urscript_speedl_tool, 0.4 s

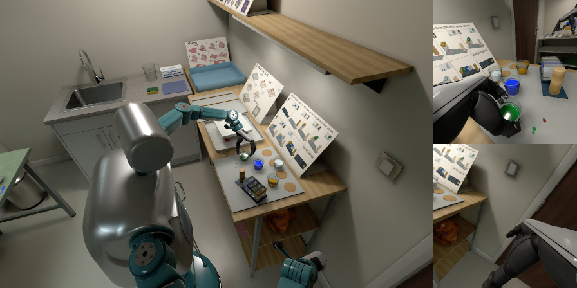R 244 805 285, -8 96 26, 96 0 29, 71, tips 15 -12 123, 16 105 124, 6 43 74. L 105 872 896, -15 85 -50, -95 0 30, 54, tips 15 -12 125, 21 -81 126, 4 -80 125. Base. Camera 1832, -4 66 75, 100 6 0

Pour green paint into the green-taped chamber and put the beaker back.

speedl(in_tool([0.000, 0.000, 0.000, 0.00, 0.00, 0.00]), a=5) # right
rq_move(67) # right
set_thumb([0.000, 0.000, 0.000]) # right
set_index([0.000, 0.000, 0.000]) # right
set_middle([0.000, 0.000, 0.000]) # right
speedl(in_tool([0.000, 0.000, 0.000, 0.00, 0.00, 0.00]), a=5) # left
rq_move(156) # left
set_thumb([0.002, -0.025, -0.004]) # left
set_index([-0.001, 0.011, -0.002]) # left
set_middle([0.000, 0.008, -0.002]) # left
set_base([0.000, 0.000, 0.000])
